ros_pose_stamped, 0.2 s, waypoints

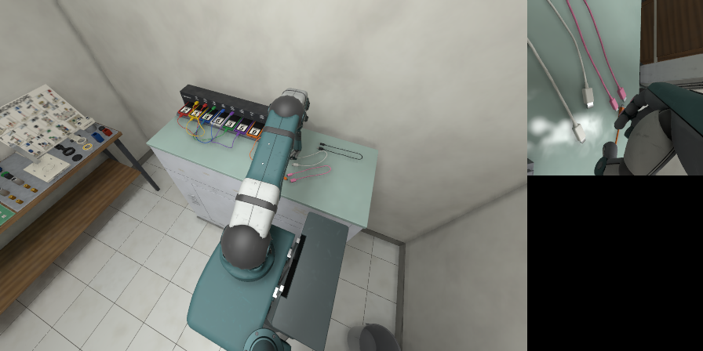R 128 -518 58, 44 18 -88, -68 71 -18, 12, tips 17 28 106, 17 66 108, 6 44 74. Base. Head -66 55. Camera -31 107 784, 23 -52 -82, -91 -41 0
pose: {position: {x: 0.1284, y: -0.5185, z: 0.0583}, orientation: {x: -0.379, y: 0.893, z: 0.000, w: 0.244}}
gripper: {position: 0.0119}
thumb: {thumb_x: 0.0173, thumb_y: 0.0278, thumb_z: 0.1060}
index: {index_x: 0.0174, index_y: 0.0658, index_z: 0.1075}
middle: {middle_x: 0.0063, middle_y: 0.0436, middle_z: 0.0740}
base: {forward: 0.0000, left: 0.0000, turn_left: 0.000}
head: {pan: -1.151, tilt: 0.959}

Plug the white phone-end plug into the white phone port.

pose: {position: {x: 0.1274, y: -0.5224, z: 0.0557}, orientation: {x: -0.312, y: 0.924, z: 0.055, w: 0.212}}
gripper: {position: 0.0120}
thumb: {thumb_x: 0.0172, thumb_y: 0.0276, thumb_z: 0.1061}
index: {index_x: 0.0173, index_y: 0.0659, index_z: 0.1076}
middle: {middle_x: 0.0062, middle_y: 0.0434, middle_z: 0.0741}
